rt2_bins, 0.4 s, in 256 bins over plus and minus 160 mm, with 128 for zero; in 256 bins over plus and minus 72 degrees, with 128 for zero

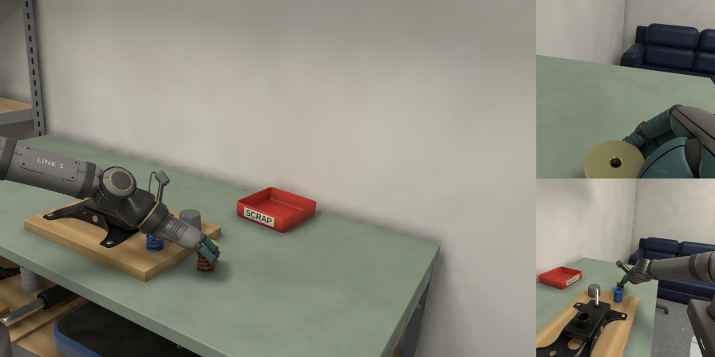R 498 -79 39, 62 -16 -77, -25 -97 0, 29, tips 13 15 104, 18 56 105, 3 57 105. Base. Camera -194 -507 493, 86 38 -34, 43 -90 7

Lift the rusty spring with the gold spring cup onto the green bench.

0 128 128 128 128 128 128 158 126 110 132 129 140 131 128 136 131 128 128 128
